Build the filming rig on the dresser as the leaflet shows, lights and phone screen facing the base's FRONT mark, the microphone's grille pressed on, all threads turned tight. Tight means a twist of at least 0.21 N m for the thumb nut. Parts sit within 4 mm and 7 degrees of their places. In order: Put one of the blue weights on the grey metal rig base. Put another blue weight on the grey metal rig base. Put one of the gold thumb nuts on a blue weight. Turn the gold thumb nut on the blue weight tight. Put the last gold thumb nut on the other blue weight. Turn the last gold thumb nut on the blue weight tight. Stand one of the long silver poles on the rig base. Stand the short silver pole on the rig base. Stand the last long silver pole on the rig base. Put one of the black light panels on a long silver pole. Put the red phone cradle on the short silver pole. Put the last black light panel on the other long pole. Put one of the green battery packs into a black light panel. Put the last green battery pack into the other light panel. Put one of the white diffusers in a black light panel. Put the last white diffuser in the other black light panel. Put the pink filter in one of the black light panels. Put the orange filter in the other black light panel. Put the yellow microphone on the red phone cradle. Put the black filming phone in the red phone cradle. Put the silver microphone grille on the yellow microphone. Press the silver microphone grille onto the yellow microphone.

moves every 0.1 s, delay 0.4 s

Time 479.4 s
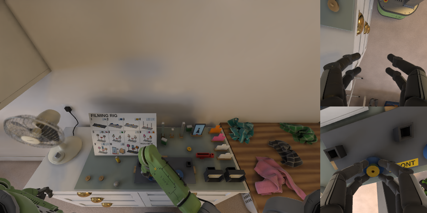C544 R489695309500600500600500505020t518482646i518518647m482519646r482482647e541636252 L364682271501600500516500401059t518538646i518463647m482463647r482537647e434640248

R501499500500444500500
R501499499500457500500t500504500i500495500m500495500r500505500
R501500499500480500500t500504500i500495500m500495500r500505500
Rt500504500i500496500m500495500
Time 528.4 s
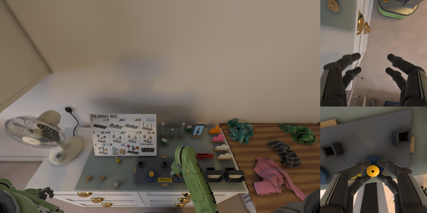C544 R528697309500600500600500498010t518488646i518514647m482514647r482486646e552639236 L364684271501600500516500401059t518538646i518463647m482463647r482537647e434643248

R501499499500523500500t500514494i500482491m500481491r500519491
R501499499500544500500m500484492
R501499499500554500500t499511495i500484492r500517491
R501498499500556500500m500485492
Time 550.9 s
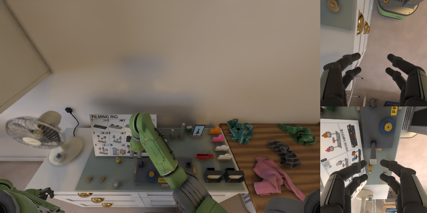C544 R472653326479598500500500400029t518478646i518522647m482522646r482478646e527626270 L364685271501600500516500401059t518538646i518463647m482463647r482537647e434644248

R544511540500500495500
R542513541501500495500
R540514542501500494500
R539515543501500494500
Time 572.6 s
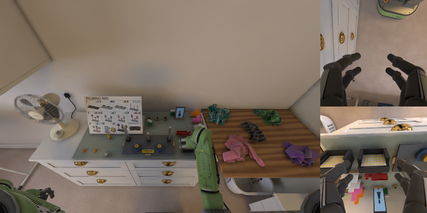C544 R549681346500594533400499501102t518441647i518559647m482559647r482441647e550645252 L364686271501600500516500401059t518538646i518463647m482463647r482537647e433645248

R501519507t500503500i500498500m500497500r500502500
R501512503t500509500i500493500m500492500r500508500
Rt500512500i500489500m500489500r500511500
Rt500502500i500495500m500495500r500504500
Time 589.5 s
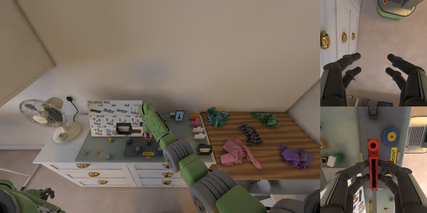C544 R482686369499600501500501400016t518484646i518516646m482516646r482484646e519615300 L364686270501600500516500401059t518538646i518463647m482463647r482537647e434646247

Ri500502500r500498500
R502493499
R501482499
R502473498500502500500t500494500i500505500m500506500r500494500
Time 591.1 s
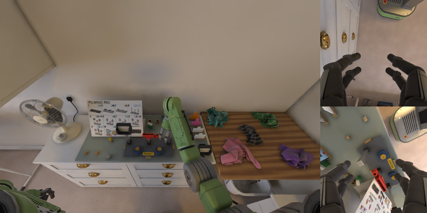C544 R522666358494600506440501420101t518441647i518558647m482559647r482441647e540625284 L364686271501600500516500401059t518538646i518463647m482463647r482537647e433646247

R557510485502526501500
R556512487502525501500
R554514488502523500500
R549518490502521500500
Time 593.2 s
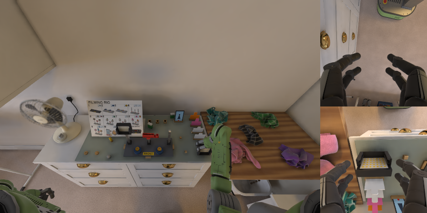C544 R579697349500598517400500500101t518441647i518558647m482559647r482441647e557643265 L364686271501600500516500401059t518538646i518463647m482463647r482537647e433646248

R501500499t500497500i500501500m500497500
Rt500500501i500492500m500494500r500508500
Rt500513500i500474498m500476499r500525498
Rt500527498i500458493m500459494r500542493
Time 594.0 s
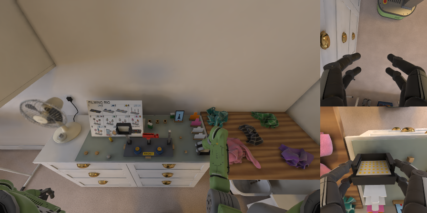C544 R579701350501598517400501501085t518449647i518550647m482550647r482450647e557643265 L364686271501600500516500401059t518538646i518463647m482463647r482537647e433646248

R486463503t500525497i500459492m500460493r500542492
R474459506t500523498i500462494m500463494r500539493
R464458509t500521498i500464494m500466495r500537494
R459459511t500520499i500466495m500467496r500536495
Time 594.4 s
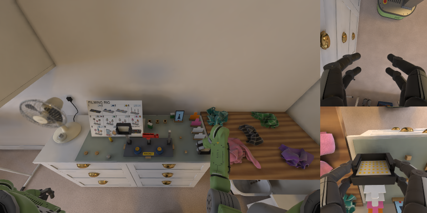C544 R578693350500598518400500500083t518450647i518549647m482550647r482450647e557642265 L364686271500600500516500401059t518538646i518463647m482463647r482537647e433646247

R457461511t500519499i500467496m500468496r500535495
R455464511m500469496r500534495
R454466511i500468496r500534496
R454467512
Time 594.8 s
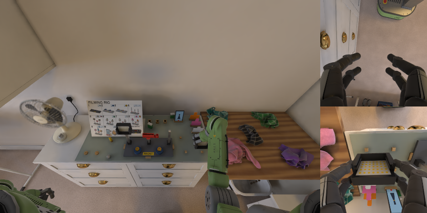C544 R566678353500598518400500500084t518450647i518549647m482550647r482450647e554638270 L364686271500600500516500401059t518538646i518463647m482463647r482537647e433646248

R453469512
R452472512500501501500
R452475511
R459483510
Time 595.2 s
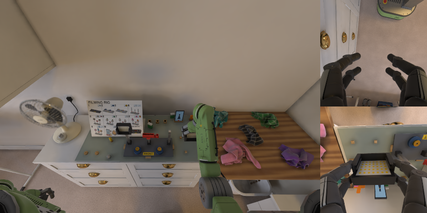C544 R546662358500598518400500500084t518449647i518549647m482550647r482450647e548631278 L364686271500600500516500401059t518538646i518463647m482463647r482537647e433646247

R468492508
R483504503
R495512500
R500509499
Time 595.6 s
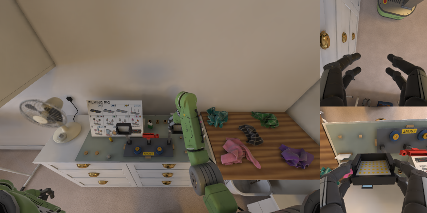C544 R525651364500598518400500502084t518450647i518549647m482550647r482450647e539623286 L364686270500600500516500401059t518538646i518463647m482463647r482537647e434646247

hold
hold
hold
R501504499
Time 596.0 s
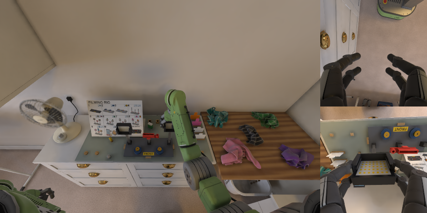C544 R518654366500598517400500502084t518449647i518549647m482550647r482450647e538625287 L364686270501600500516500401059t518538646i518463647m482463647r482537647e434646247

R500508499499500499500
R501509499
R501509498
R501512498
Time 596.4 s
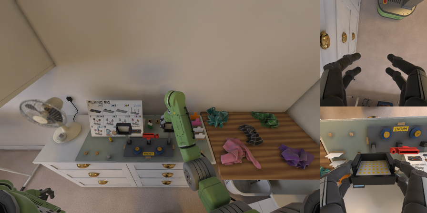C544 R518654366500598518400500501084t518449647i518549647m482550647r482450647e537625287 L364686270501600500516500401059t518538646i518463647m482463647r482537647e433646247

R501513499
R501508499
hold
R501501498
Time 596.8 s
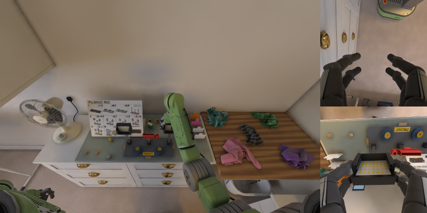C544 R518659366501599517400501501084t518449647i518549647m482550647r482450647e537627287 L364686270501600500516500401059t518538646i518463647m482463647r482537647e434646247

hold
Rt500514500i500476498m500477498r500526498
Rt500505500i500492500m500492500r500509500
Rt500499500i500501500m500501500r500499500
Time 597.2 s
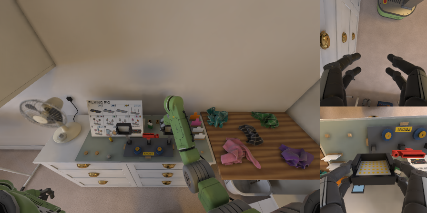C544 R518661366501599517400501501084t518449647i518549647m482550647r482450647e538628286 L364686270501600500516500401059t518538646i518463647m482463647r482537647e434646247

Rt500499500i500501500m500501500r500499500
Rt500498500i500501500m500501500r500498500
Rt500498500i500502500m500502500r500498500
Rt500494499i500505500m500505500r500495500
Rt500493500i500507500m500508500r500493500
Rt500496500m500505500r500495500
hold
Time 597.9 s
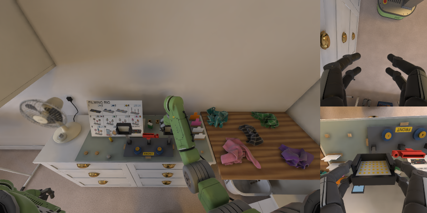C544 R518662366501599517400501501089t518447647i518552647m482552647r482447646e538628286 L364686271501600500516500401059t518538646i518463647m482463647r482537647e434646247

hold
hold
R501498499
R501489497
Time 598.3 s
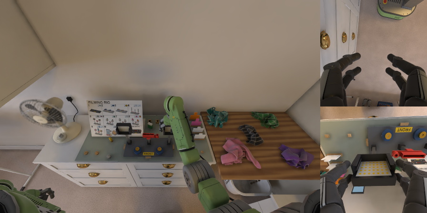C544 R518662366501599517400501501102t518441647i518559647m482559647r482441647e538628286 L364686270501600500516500401059t518538646i518463647m482463647r482537647e434646247

R502479495t500504500i500497500m500498500r500503500
R502474494t500510500i500492500m500493500r500509500
R499473495500502500500t500513500i500488500m500489500r500512500
R489475499497508501500t500509500i500488500m500489500r500512500e492476509 Le500501500
R480477503495514501500t500505500i500488500m500489500r500512500e487467515 Le500502500
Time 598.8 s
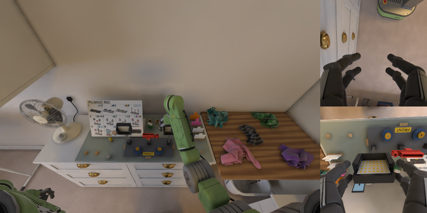C544 R518657365501599517400500501101t518442647i518558647m482558647r482442647e537627286 L364686270501600500516500401059t518538646i518463647m482463647r482537647e434646247

R477481505494516501500t500503500i500488500m500489500r500512500
R479486504495513501500t500504500i500488500m500489500r500511500
R488491502498507501500t500506500i500495500m500495500r500505500
R497496499t500508500i500496500m500495500r500504500
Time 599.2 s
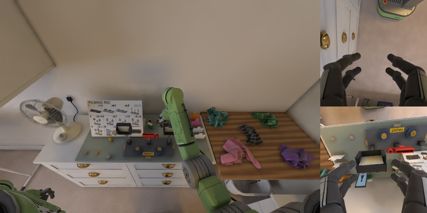C544 R513647365502599513401500513074t518454647i518545647m482546647r482456646e534617290 L364686271500600500516500401059t518538646i518463647m482463647r482537647e433647248

R502499498500501500500t500502500i500496500m500496500r500504500
Rt500511498i500481496m500481496r500519496
Rt500504500i500499500m500498500r500501500
Rt500509498i500492498m500490498r500508498
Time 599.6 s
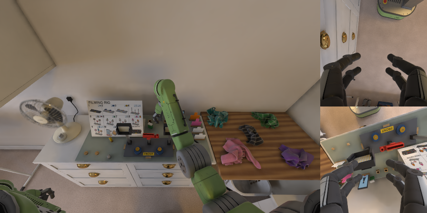C544 R507643366502600508403500525057t518462647i518535647m482536647r482465647e531611294 L364687270501600500516500401059t518538646i518463647m482463647r482537647e434647247

Rt500499501i500509502m500507502r500492502 B506502500
Ri500506501m500505501r500494501 B516505500
B528509500
R500502504m500503500 B537512499
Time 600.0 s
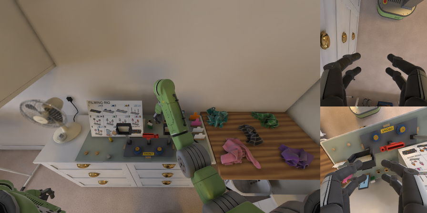C544 R507643366503600508403500526042t518468646i518527646m482528646r482473645e531611294 L364687270501600500516500401059t518538646i518463647m482463647r482537647e433647247

B544514499
B548515499
B549516499
B547515499
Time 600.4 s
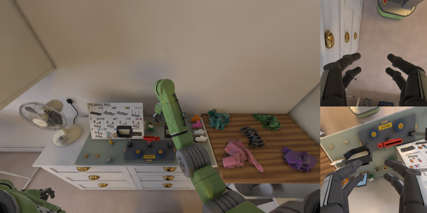C544 R507643367502600509403500526049t518467647i518532646m482532647r482468646e530611297 L363686272500600501516501401059t518538646i518463647m482463647r482537647e433647250

B542513500
B534511500
B525508499
B514504499
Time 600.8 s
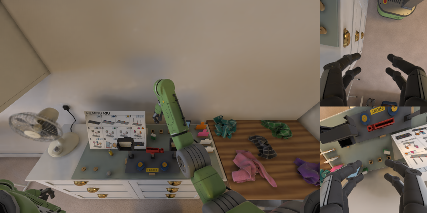C545 R507644366503600508403501526049t518467647i518532646m482533647r482468646e531611293 L364687270501600500516500401059t518538646i518463647m482463647r482537647e434647246

hold
hold
hold
hold
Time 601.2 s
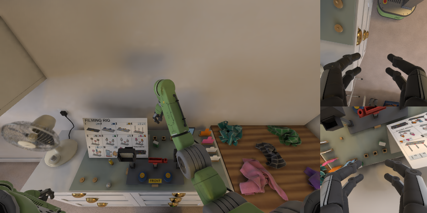C545 R508643365503600508403501526050t518467647i518532646m482533647r482468646e532611292 L364687269501600500516500401059t518538646i518463647m482463647r482537647e435647245

hold
hold
hold
hold
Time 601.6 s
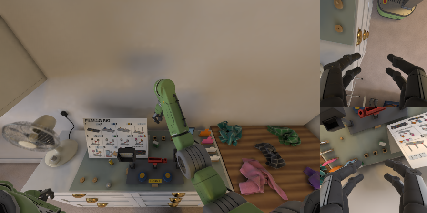C544 R507643366502600509403500526050t518467647i518532646m482533647r482468646e530611295 L364686271500600501516500401059t518538646i518463647m482463647r482537647e433647249

hold
hold
R500511499500501500500
R498526503499502501500e500511502
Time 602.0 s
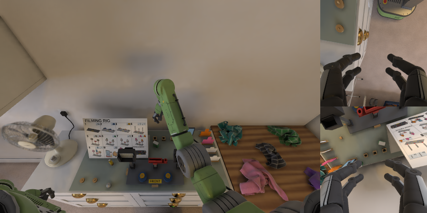C544 R507643366503600508403500526050t518467647i518532646m482533647r482468646e531611293 L364687270501600500516500401059t518538646i518463647m482463647r482537647e434647247

R499541506496504502500
R501550507495507504500
R502554507495508504500
R500555506496508503500
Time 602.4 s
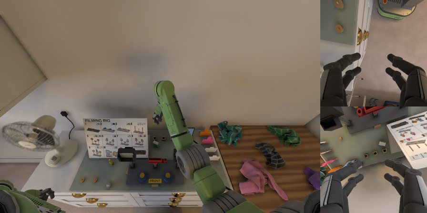C544 R507649367502600507404500527050t518467647i518532646m482533647r482468646e531614295 L364687271501600500516500401059t518538646i518463647m482463647r482537647e433647248

R493553503499508501500
R486550499502508499500
R479541495502507499500
R477531493501505500500
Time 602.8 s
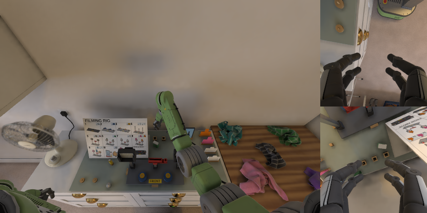C544 R506672369498600499407499537050t518467647i518532646m482533647r482467646e532621297 L364687270501600500516500401059t518538646i518463647m482463647r482537647e434647247

R484523495501503500500
R494518497
R500509498
hold
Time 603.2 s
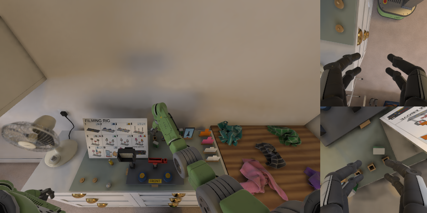C544 R498690369500600499412500547050t518467647i518532646m482533647r482467646e528624298 L364687270501600500516500401059t518538646i518463647m482463647r482537647e434647247

R501499499
hold
R500501499
R500511500
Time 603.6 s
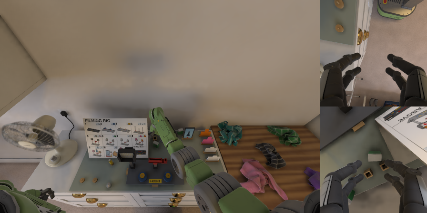C544 R497696368500600500412500548050t518467647i518532646m482533647r482467646e527624297 L364687270500600500516500401059t518538646i518463647m482463647r482537647e434647247

R499521502
R499524501
R500520500t500503500i500497500m500497500r500503500
R501512498t500509500i500492500m500491500r500508500
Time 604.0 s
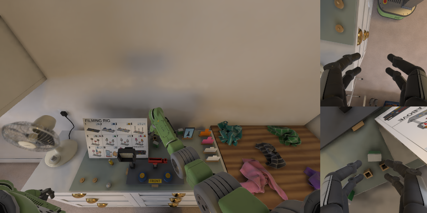C544 R496698369500600500412500548050t518467647i518532646m482533647r482467646e526623298 L364687270501600500516500401059t518538646i518463647m482463647r482537647e434647247

Rt500504500i500498500m500498500r500502500
Rt500508498i500489498m500489498r500510498
Rt500503500i500498500m500497500r500502500 L501499499
Rt500505500i500496500m500495500r500504500
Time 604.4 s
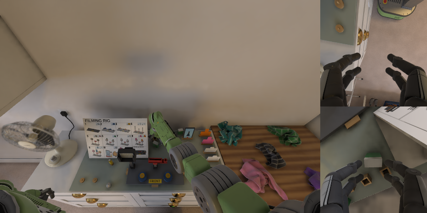C544 R496706369500600500412500548043t518470647i518530647m482530647r482470646e525621301 L364687270501600500516500401059t518538646i518463647m482463647r482537647e434647247

Rt500499500i500502500m500497500r500503501
Rt500507498i500488497m500489497r500510498
Rt500516494i500475491m500478491r500521492
Rt500523491i500467486m500472487r500528487
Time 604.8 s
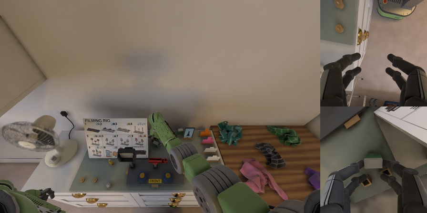C544 R496707369500600500412500548035t518475647i518526646m482524646r482476646e525621301 L364687270501600500516500401059t518538646i518463647m482463647r482537647e434647247

Rt500523491m500480490
Rt500524491i500468487m500488495r500513495
R502497499t500522493i500471489m500491497r500510497
R505490498500499500500t500520493i500473490m500493498r500508497
